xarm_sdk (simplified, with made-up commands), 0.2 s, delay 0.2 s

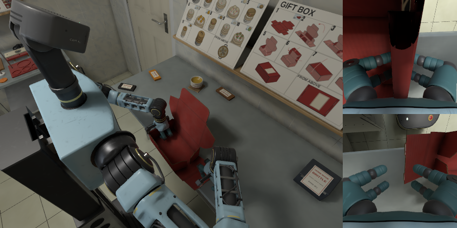R 335 -281 917, 0 11 -99, 5 99 11, 43, tips 19 -29 114, 19 30 115, -19 30 115, -19 -30 115. L 356 103 800, 0 -1 -100, 5 100 -1, 15, tips 19 15 109, 19 -15 109, -19 -16 109, -19 16 109. Base. Camera 45 -478 1703, 36 56 -75, 80 -60 -6
right.set_servo_cartesian([335.4, -281.3, 916.8, 173.7, -0.3, 177.3])
right.set_gripper_position(328)
right.move_thumb(18.6, -29.2, 113.9)
right.move_index(18.6, 30.1, 115.3)
right.move_middle(-18.6, 30.1, 115.2)
right.move_ring(-18.6, -29.6, 114.5)
left.set_servo_cartesian([355.9, 102.5, 799.6, -179.6, 0.1, 177.3])
left.set_gripper_position(111)
left.move_thumb(18.6, 15.4, 108.7)
left.move_index(18.6, -15.3, 108.7)
left.move_middle(-18.6, -15.7, 108.8)
left.move_ring(-18.6, 15.8, 108.8)
base.move(0.0, 0.0, 0.0)

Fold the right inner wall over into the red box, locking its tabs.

right.set_servo_cartesian([332.3, -350.2, 870.2, 172.6, -0.3, 177.3])
right.set_gripper_position(102)
right.move_thumb(18.6, -15.9, 106.6)
right.move_index(18.6, 10.0, 104.7)
right.move_middle(-18.6, 9.1, 104.6)
right.move_ring(-18.6, -9.9, 104.3)
left.set_servo_cartesian([354.9, 102.7, 792.0, -180.0, 0.0, 177.3])
left.set_gripper_position(113)
left.move_thumb(18.6, 15.4, 108.6)
left.move_index(18.6, -15.1, 108.7)
left.move_middle(-18.6, -15.2, 108.4)
left.move_ring(-18.6, 16.0, 108.3)
base.move(0.1, -0.2, 0.0)
